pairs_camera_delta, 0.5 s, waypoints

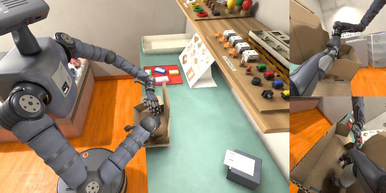R 44 192 967, 24 71 67, 0 -68 73, 26, tips 13 19 123, 14 77 125, 6 44 73, -10 41 65, -21 39 58. L 5 95 1063, -27 96 6, -36 -16 92, 27, tips 56 -104 74, 27 -144 97, 4 -148 109, -18 -145 97, -38 -127 80. Base. Camera 1664, -4 -73 -68

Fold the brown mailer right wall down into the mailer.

R: position x=+0 y=+12 z=+5 rotation rx=-0.7 ry=-0.8 rz=+0.8 grip=+10 thumb thumb_x=+3 thumb_y=-8 thumb_z=+1 index index_x=+1 index_y=+4 index_z=+1 middle middle_x=+0 middle_y=+0 middle_z=+0 ring ring_x=+0 ring_y=+0 ring_z=+0 little little_x=+0 little_y=+0 little_z=+0 | L: position x=-3 y=+13 z=+12 rotation rx=+0.4 ry=-1.9 rz=+2.6 grip=+1 thumb thumb_x=+0 thumb_y=+0 thumb_z=+0 index index_x=+0 index_y=+2 index_z=+2 middle middle_x=+0 middle_y=-4 middle_z=-5 ring ring_x=+0 ring_y=+0 ring_z=+0 little little_x=-2 little_y=+7 little_z=+8 | base forward=-1 left=+0 turn_left=+0.0
